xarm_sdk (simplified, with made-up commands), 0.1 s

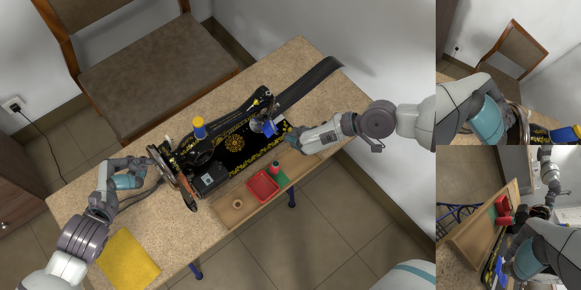R 589 -366 830, 70 0 -71, 2 100 3, 0, tips 21 46 153, 25 70 155, 9 55 92. L 719 29 945, -2 -93 -38, -95 -10 30, 0, tips 30 -54 100, 28 -47 148, 8 -54 93. Base. Camera 324 61 1800, 35 -21 -91, -59 -81 -3
right.set_servo_cartesian([588.9, -366.3, 830.0, 177.8, 44.7, 177.3])
right.set_gripper_position(0)
right.move_thumb(21.5, 46.0, 153.0)
right.move_index(24.6, 69.8, 155.4)
right.move_middle(8.6, 54.6, 92.5)
left.set_servo_cartesian([718.7, 29.3, 945.2, 141.8, -61.3, -49.1])
left.set_gripper_position(0)
left.move_thumb(29.6, -54.1, 99.9)
left.move_index(28.2, -47.2, 147.8)
left.move_middle(8.2, -54.4, 93.1)
base.move(0.0, 0.0, 0.0)

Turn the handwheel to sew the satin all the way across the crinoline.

right.set_servo_cartesian([588.9, -367.3, 829.5, 177.7, 44.7, 177.2])
right.set_gripper_position(2)
right.move_thumb(21.4, 45.9, 153.0)
right.move_index(24.6, 69.9, 155.4)
right.move_middle(8.6, 54.6, 92.6)
left.set_servo_cartesian([735.4, 22.8, 897.8, 142.0, -61.3, -49.2])
left.move_thumb(29.7, -54.6, 99.4)
left.move_index(27.4, -50.5, 149.6)
left.move_middle(8.1, -54.3, 92.9)
